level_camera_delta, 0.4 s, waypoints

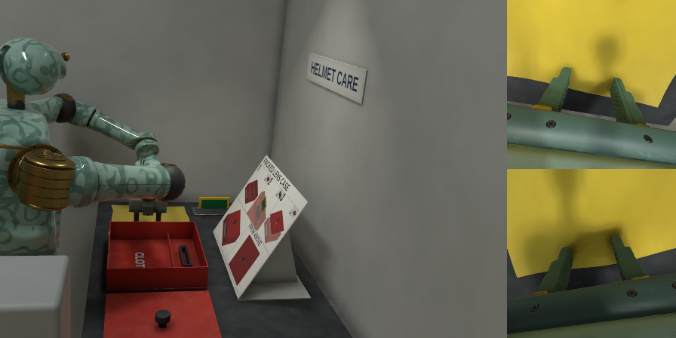R -269 688 1590, -4 97 22, 98 0 19, 52. L -314 683 1786, 0 100 4, -98 1 -19, 52. Base. Camera 704, 3 28 96, 100 -9 0

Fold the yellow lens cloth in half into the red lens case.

R500502499500499501497 L500501501501499499500 B500500500
